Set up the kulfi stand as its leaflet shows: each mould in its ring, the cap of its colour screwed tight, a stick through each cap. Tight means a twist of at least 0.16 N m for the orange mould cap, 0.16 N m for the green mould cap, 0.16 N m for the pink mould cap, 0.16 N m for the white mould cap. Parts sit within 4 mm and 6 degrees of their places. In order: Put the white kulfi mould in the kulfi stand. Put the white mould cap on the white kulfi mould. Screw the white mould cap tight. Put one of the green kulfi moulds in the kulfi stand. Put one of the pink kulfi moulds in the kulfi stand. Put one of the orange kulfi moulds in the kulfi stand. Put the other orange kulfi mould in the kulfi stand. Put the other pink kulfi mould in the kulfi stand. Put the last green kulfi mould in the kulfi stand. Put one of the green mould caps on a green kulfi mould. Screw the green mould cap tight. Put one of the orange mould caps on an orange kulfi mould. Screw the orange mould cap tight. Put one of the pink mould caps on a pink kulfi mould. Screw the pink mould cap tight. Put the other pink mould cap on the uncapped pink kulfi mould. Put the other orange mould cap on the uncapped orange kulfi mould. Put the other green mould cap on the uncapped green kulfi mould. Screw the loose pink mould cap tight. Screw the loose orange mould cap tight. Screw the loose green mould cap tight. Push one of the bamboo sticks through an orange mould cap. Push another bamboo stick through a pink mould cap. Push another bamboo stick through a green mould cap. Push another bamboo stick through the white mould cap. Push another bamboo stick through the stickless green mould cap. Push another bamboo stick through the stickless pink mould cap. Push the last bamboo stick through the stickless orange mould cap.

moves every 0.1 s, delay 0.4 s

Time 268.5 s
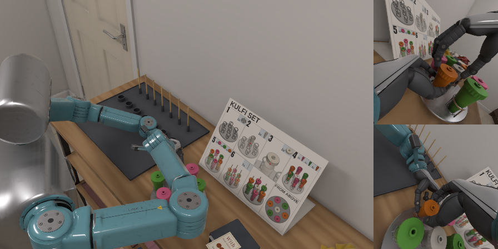C542 R488743464501600499535501594055t515512624i521581625m504582626e503686374 L489757466499534406400500501016t516476624i516433625m507456563e397723516

R501500500500458500500e494526515
R501500500500455501500
R500501499500452501500
R500501500500450500500t500501500m500499499
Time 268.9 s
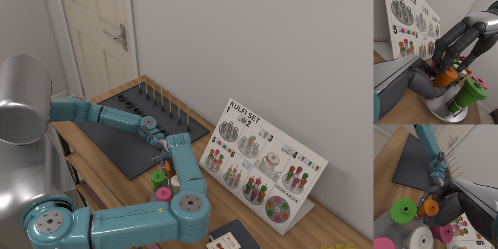C542 R489742464501600500476500597055t515512624i521581625m504582626e504684370 L489757466499534406400500501016t516476624i516433625m507456563e397723517

R500503500500457499500t500505500i500495500m500494499
R500506500500470499500m500495500
R501506499500484499500t500505500i500495500m500495500
Rt500504500i500495500m500496500
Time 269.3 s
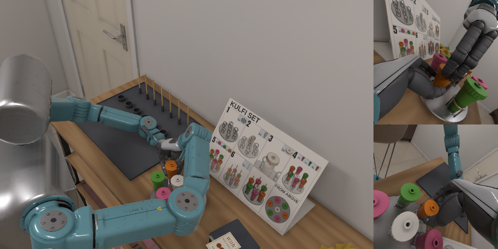C542 R489742464499600500421500561055t515512624i521581625m504582626e500692380 L489757466499534406400500501016t516476624i516433625m507456563e397723517

R500501500499506499500t500499500i500496500m500495500
R500501501499518500500i500499500m499500500
R501501500500533500500t500507499i500497500m500499500
R501501500500547499500t501515498i500493499m500497499e519500453
